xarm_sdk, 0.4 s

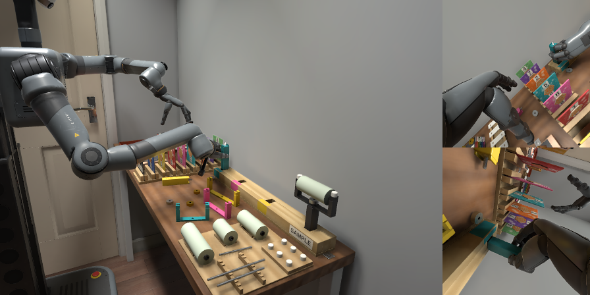R 692 -186 103, 91 17 -37, -17 98 3, 16, tips 17 31 123, 25 64 125, 6 63 124, -14 43 56. L 558 47 207, 0 0 -100, -99 12 0, 96, tips 17 13 122, 29 -106 123, 6 -107 125, -18 -107 121. Base. Camera 201 -1204 476, 41 87 -29, 91 -42 2
right.set_servo_cartesian([691.9, -185.6, 102.7, 175.9, 68.0, -174.0])
right.set_gripper_position(141)
right.move_thumb(17.0, 31.1, 123.0)
right.move_index(25.1, 64.1, 124.8)
right.move_middle(5.6, 63.0, 123.9)
right.move_ring(-13.6, 43.3, 56.1)
left.set_servo_cartesian([557.8, 47.0, 206.5, -179.9, 0.0, -97.1])
left.set_gripper_position(850)
left.move_thumb(16.9, 12.6, 122.0)
left.move_index(29.1, -106.0, 123.5)
left.move_middle(5.6, -106.9, 124.6)
left.move_ring(-18.0, -107.0, 121.0)
base.move(0.0, 0.0, 0.0)

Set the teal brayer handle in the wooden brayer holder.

right.set_servo_cartesian([692.2, -185.8, 99.3, 176.3, 67.9, -173.7])
right.set_gripper_position(11)
right.move_thumb(20.8, 57.5, 112.6)
right.move_index(24.1, 49.9, 119.5)
right.move_middle(5.6, 50.7, 118.6)
right.move_ring(-13.4, 42.8, 56.4)
left.set_servo_cartesian([558.1, 46.7, 206.3, -179.9, 0.0, -97.1])
